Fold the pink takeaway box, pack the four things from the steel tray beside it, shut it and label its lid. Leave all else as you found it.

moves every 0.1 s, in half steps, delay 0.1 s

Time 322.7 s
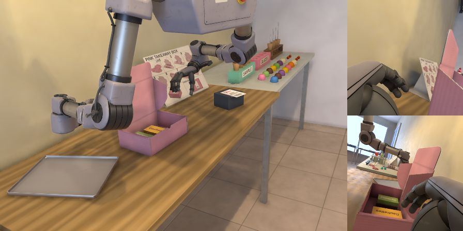C522 R503615611488583446422458454068t515505625i524588625m505588625r486588622l464587610e566566584 L424613548570548552536539415067t515494624i524412625m505412626r489460566l473462559e453576449

R468496514469522492500
R470496516471522492500
R470496516471522492500
R470496514469522492500
R470496514469522492500
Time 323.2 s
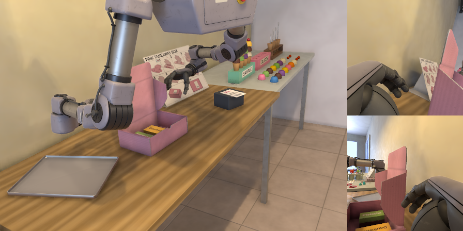C522 R495613614481566428412456483068t515505625i524588625m505588625r486588622l464587610e557564589 L424613548570548552536539415067t515494624i524412625m505412626r489460566l473462559e453576449

R470496514469524492500
R472496514473522491500
R483498508483514494500
hold
hold
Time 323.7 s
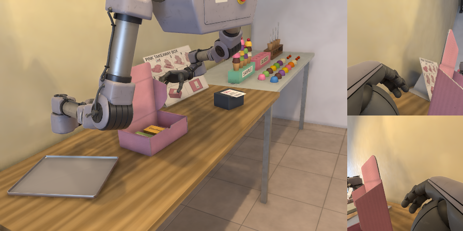C522 R487611617471549418408461509068t515505625i524588625m505588625r486588622l464587610e552562592 L424613548570548552536539415067t515494624i524412625m505412626r489460566l473462559e453576449

hold
hold
R483490478t500501500i500497500m500498500r500498500l500500499 L515464492t500498500i500501500m500502500
R464480454t500502500i500498500m500499500l500499500 L528432484t500496500
R455474435500498502500t500512500i499493500m500497500r500498500 L526444483500500502500t500490500i500505500m500505499r500500499l500500499
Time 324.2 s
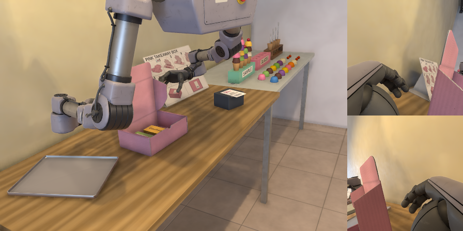C522 R486610616471549418408461510067t515505625i524588625m505588625r486588622l464586610e553563591 L425610548570548552536539415067t515494624i524412625m505412626r489460566l473462559e453576447

R456474437t500502500i500499500m500499500 L509480493t500499500i500501500m500501500r500500501l500500501
R454472443t500506500i500496500m500497500 L501496504502500500500t500502500i500501500
R456476443t500496500i500502500m500499500l499503499 L502500502r500500501l500500501
R471486445501500504500i500502500m500501500l499504499 L520502495502500502500
R488494451503500508500m500501500 L540502495505500505500
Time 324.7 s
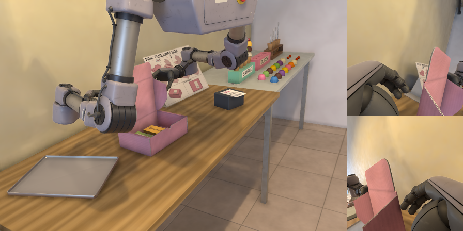C522 R475604600471549418408461509057t515512625i524583625m505584625r486586622l465582611e556571577 L428603546570549552535540416061t515491624i524415625m505414625r489460566l473463560e456576442

R500500466505500507500 L551502503507500507500
R501502480505500507500 L550502510507500507500
R498502488505500509500 L543502519505500507500
R500502488507500509500 L539502521505500509500
R508504483510500515500 L536504511510500515500
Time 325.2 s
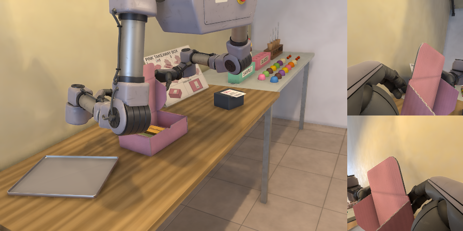C522 R473604592468550420412453506062t515508625i524585625m505586625r486586622l464585610e559574570 L440604548566551555533546418062t515492624i524415625m505414626r489460566l473463560e469578444

R517508476515500520500t500499499 L534508496517500520500
R530516470522500531500l500502499 L538516481524500531500
R540522467529500539500 L545522472529500539500
R541526471529500541500l500501499 L543526472529500539500
R533526476527500535500 L535526475527500535500
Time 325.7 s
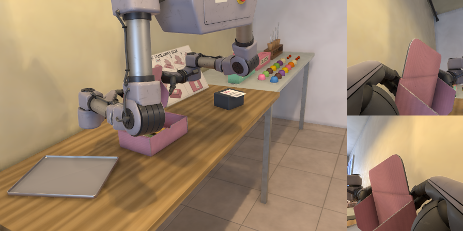C522 R478606587456554428424436498063t515508624i524586625m505586625r486586622l464584610e567575566 L448606546555555563520565426062t515491624i524414625m505414626r489460566l473463560e475577440

R528524480522500531500 L528526480524500531500t500501501
R526526483522500531500 L526528483524500531500t500502501
R526530483522500531500t500501501l499503499 L524532483524500531500
R522530485522500529500 L522532483522500529500
R513520490514498518500l499504499 L513522490514500518500m500501500
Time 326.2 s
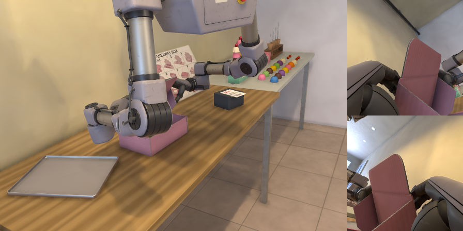C522 R485613582440553440446418482063t515508624i524586625m505586625r486586622l465582611e572575563 L455613541538553575498582443062t515491625i524414625m505414626r489460566l473463560e479575435

Lt500496499i500503500m500503499r500500499l500500499
Lt501494499i500504500m500504499r500500497l500500498
R500500502500500500500 L500500500l500500497
Lt500494500i500506500m500504500r500500497
R500500500 Lt499494500i499507500r500500497l500500498
